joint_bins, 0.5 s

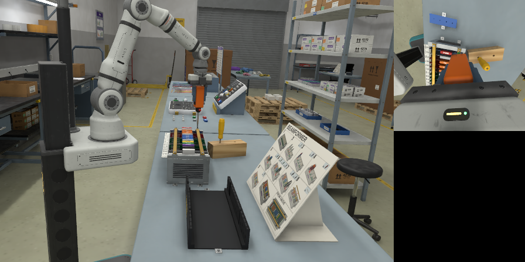R joints -6 14 109 0 56 104, 524 47 286, 1 1 -100, 99 -15 0, 42. Torso joints 594. Base. Camera -250 -1379 549, 46 85 -26, 88 -46 5

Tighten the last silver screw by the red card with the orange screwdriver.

128 129 128 128 127 128 74 128 128 128 128
